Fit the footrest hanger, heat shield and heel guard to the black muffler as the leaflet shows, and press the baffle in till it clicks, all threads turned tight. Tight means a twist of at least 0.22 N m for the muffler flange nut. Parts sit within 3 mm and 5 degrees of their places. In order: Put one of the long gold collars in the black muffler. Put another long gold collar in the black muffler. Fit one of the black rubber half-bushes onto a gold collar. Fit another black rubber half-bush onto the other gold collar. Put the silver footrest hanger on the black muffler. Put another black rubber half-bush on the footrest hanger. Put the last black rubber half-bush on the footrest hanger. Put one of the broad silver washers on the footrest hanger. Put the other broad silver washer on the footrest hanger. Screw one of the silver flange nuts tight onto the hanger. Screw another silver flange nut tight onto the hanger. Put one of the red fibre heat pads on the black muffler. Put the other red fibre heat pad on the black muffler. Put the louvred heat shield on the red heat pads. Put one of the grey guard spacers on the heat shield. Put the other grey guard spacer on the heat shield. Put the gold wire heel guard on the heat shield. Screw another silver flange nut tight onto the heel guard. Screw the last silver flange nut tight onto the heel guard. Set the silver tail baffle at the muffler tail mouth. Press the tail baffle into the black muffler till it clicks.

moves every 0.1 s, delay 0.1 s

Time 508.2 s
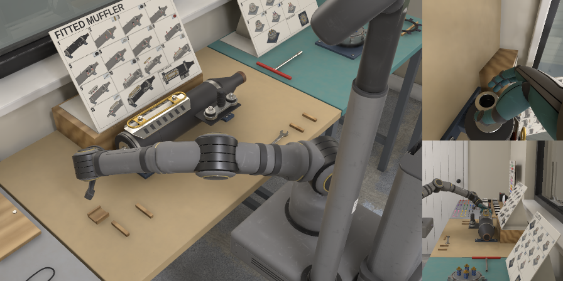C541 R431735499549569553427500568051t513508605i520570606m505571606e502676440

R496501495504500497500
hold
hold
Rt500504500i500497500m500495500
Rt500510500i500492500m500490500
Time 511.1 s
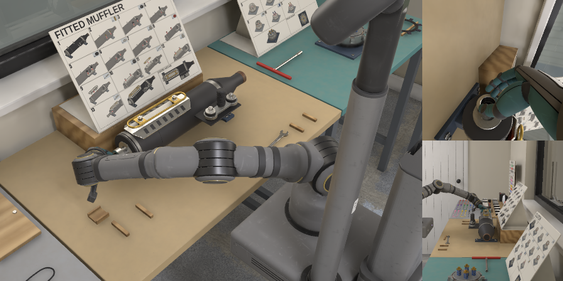C541 R433736501552565556427499568024t513521605i520558605m505557606e502678439

R505499506
R505499506
R505499506
R505500506
R505500506m499500500
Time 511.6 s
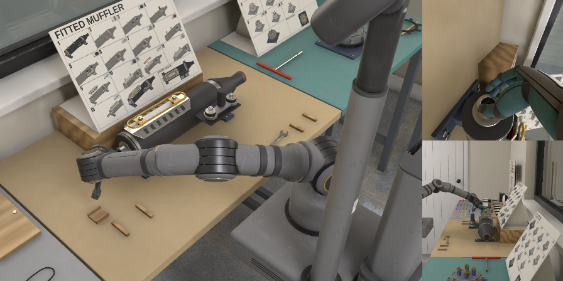C541 R435736503552565556427500568025t513521605i520558605m506558605e502676439

R507500507
R508499508
R509499510
R509499510
R509500510m498499501
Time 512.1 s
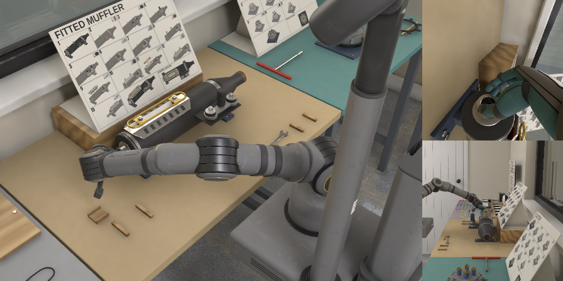C541 R436736504551565557426500567025t513521605i520558605m507558604e503675438

hold
Rm498500502
hold
Rm497500503
R504500504
R496500495
R487497485500502500500t500498500i500502500m497502503
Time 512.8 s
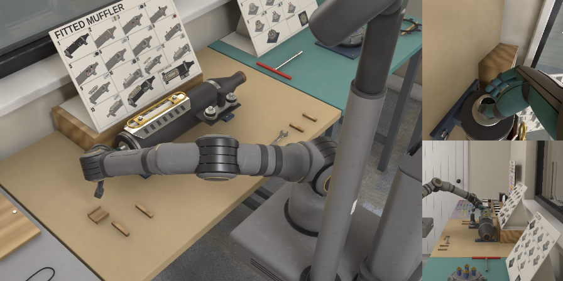C541 R436736504551565557426500567024t513521605i520558605m506558605e503675438

R480491474498501501500
R480478467494501505500t500496500i500504500m500505499
R489461469490501509500t500493500i500507500m502507498
R498447472487500512500t500497500i500503500m502503498
R503440474485500514500t500493500i500506500m501506499
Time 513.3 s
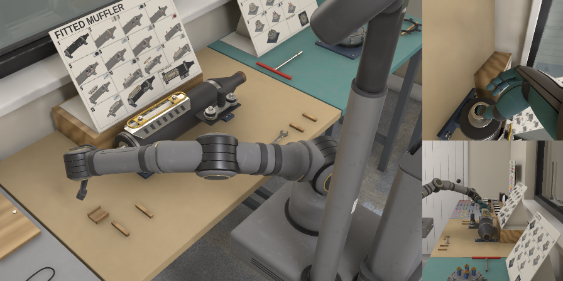C541 R429727492547573550427500568036t513516605i520563605m504564606e502675439

R504444478486500513500t500497500i500502500m501502500
R504453483488500511500t500492500i500508500m500508500
R503468488492500507500t500491500i500509500m500509500
R502483494i500508500
R501494498498500501500
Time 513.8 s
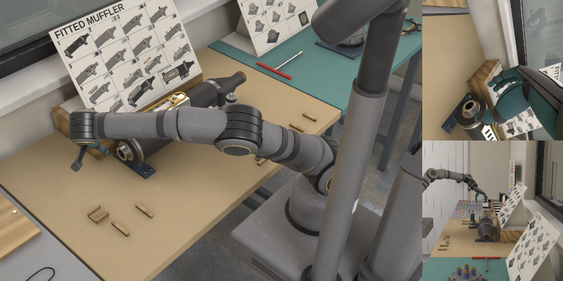C541 R430706483533587536427499568054t513506605i520573606m505573605e512657438

hold
hold
hold
hold
hold
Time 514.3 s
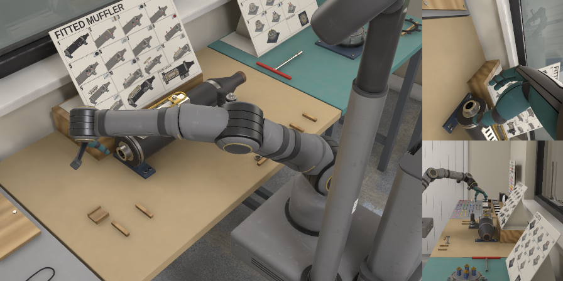C541 R430706482532588535427500568059t513503605i520575606m505575605e513656438

hold
hold
hold
hold
hold
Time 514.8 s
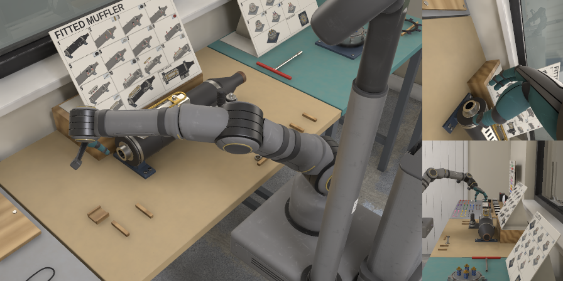C541 R430706482532588535427500568059t513503605i520575606m505575605e513656438

done
